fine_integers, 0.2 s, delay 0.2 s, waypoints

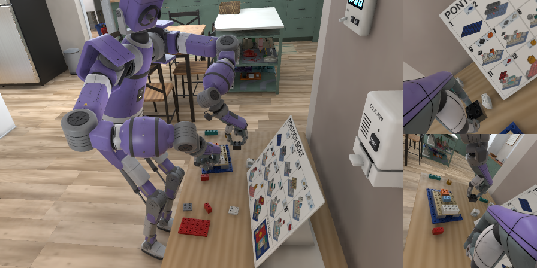R 455 -260 134, -7 3 -100, 35 94 0, 0, tips 21 44 80, 17 48 124, 6 43 74, -10 40 66. L 497 -39 109, 0 2 -100, -95 -30 0, 15, tips 15 -26 124, 15 -67 125, 6 -45 63, -11 -43 56. Base. Camera 789 -979 761, -37 77 -52, 92 39 -7
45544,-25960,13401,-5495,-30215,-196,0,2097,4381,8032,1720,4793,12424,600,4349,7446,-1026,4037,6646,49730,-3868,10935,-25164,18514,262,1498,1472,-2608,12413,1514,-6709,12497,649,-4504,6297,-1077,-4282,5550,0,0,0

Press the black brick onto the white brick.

45541,-25962,13410,-5446,-30238,-248,0,2098,4473,8110,1688,4861,12504,590,4298,7469,-1005,4041,6727,43531,-9748,9935,-26392,17114,-120,4,1601,-4293,11988,1694,-5171,12046,652,-4422,6363,-1080,-4286,5543,-1,-28,-3
